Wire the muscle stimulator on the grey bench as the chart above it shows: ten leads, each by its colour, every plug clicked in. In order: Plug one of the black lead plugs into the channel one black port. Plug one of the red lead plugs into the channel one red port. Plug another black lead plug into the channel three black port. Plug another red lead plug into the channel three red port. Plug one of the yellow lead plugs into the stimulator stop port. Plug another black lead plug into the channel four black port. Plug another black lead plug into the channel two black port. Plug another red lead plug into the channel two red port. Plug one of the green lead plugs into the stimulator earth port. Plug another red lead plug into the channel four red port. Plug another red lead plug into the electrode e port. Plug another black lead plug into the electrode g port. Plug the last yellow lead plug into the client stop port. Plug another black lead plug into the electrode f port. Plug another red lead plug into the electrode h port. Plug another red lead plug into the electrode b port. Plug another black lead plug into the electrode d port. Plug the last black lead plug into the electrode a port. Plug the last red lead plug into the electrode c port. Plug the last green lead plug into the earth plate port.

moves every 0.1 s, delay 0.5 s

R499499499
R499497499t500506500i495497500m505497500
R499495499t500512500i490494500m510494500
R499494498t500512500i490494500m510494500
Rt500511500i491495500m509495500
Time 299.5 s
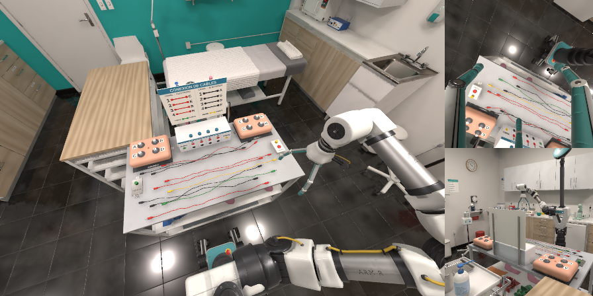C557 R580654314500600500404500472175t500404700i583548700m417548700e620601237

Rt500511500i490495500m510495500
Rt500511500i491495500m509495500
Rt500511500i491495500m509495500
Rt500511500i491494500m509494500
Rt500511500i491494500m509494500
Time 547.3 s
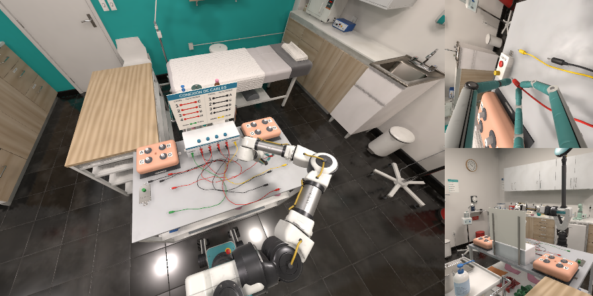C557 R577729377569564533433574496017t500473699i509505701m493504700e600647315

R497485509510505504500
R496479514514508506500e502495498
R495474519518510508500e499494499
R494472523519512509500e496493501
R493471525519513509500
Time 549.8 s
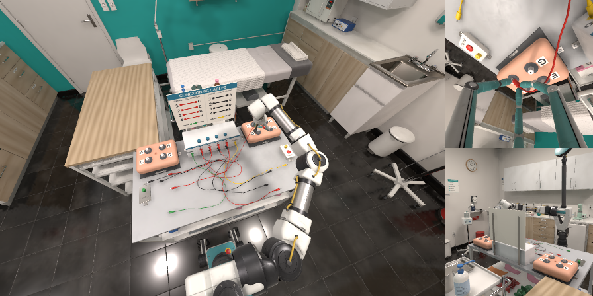C557 R565699422532587539443485581017t500473699i509505701m493504700e592652321

R497504521512506522500e492547499
R496508522512506522500e491546497
R496512523512505521500e490543496
R496516524511504517500e490535497
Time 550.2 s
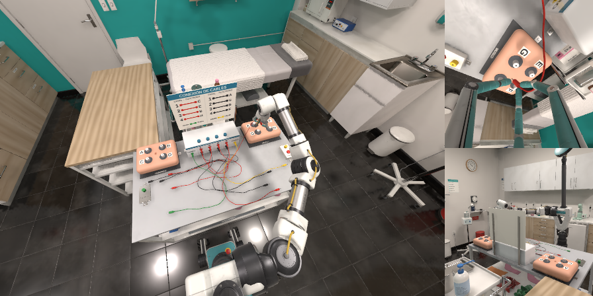C557 R563699431512588546456463582017t500473699i509505701m493504700e591666322

R495519522509503513500
R496517518
R495513513503501504500
R497506507
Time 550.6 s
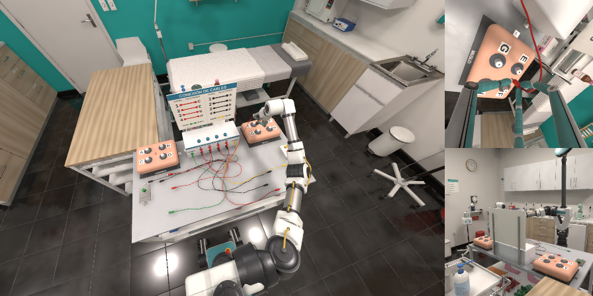C557 R560701439493582556473444579017t500473699i509505701m493504700e589681321

R498502502
hold
hold
hold
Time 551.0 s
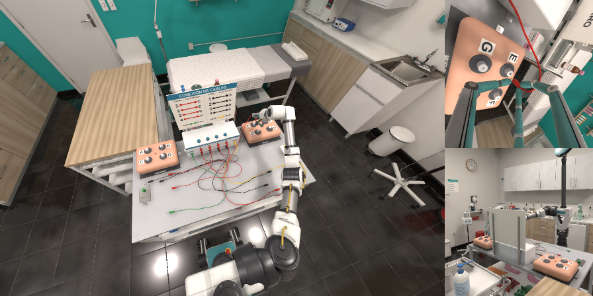C557 R559707447486577562482436575017t500473699i509505701m493504700e586687320

hold
hold
hold
hold
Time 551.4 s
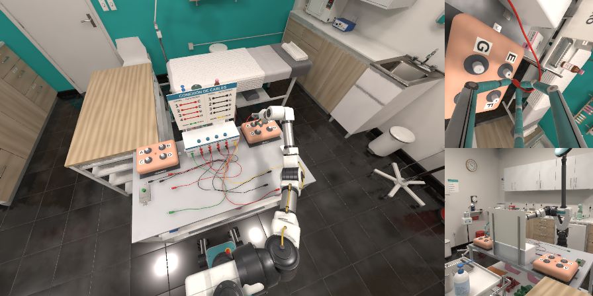C557 R558708448486577563483436575017t500473699i509505701m493504700e586687320

R499497498
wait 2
R500498497500501502500
R500500496500501503500
R501502495500500505500
R501503495500500505500
R501504496
R500504498
R500504500
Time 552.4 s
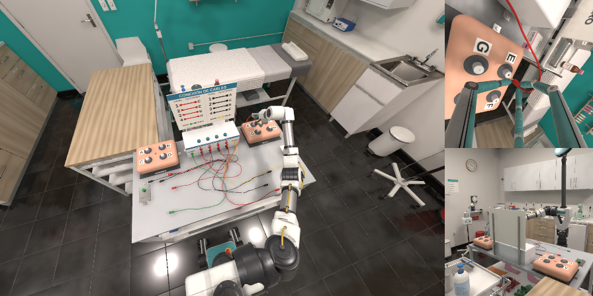C557 R558708447485576563484436575017t500473699i509505701m493504700e586688320

R499504501
R500503502
R500503502
R500503501
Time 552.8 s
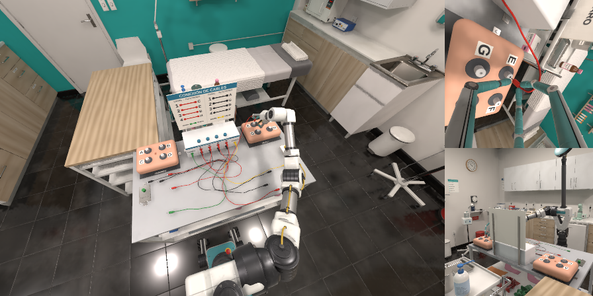C557 R558710446481576562487435575017t500473699i509505701m493504700e587689319

R499503499
R499503498
R499503497
Rm502499499
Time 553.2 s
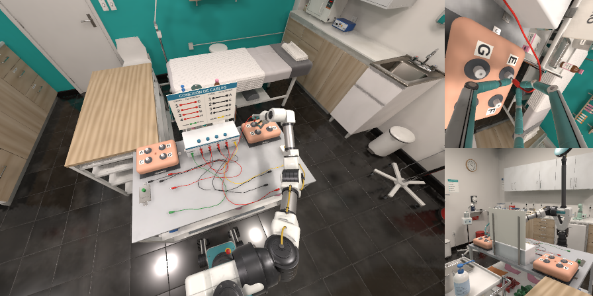C557 R559712447481576562487435575017t500473699i509505701m493504700e586690319

R499502498
Rm503498499
Ri496497498m505497498
hold
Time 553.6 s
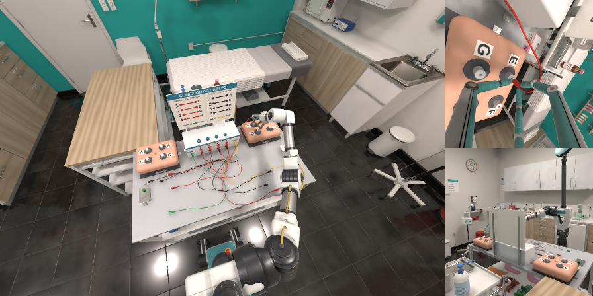C557 R559713448481576563487435575017t500473699i509505701m493504700e586690319

Ri497498499
hold
R499501499
R499503498
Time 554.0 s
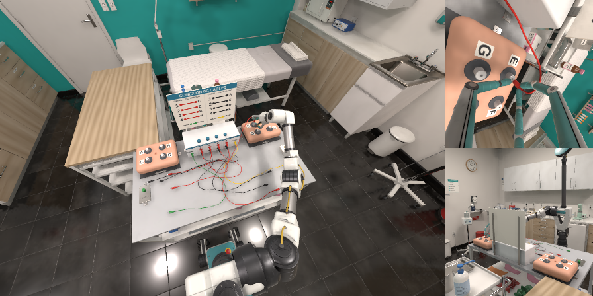C557 R559713448481576563487435575018t500473699i507506701m491505700e587691319

R498504498
R498506497
R499508497
R500510496499500500500
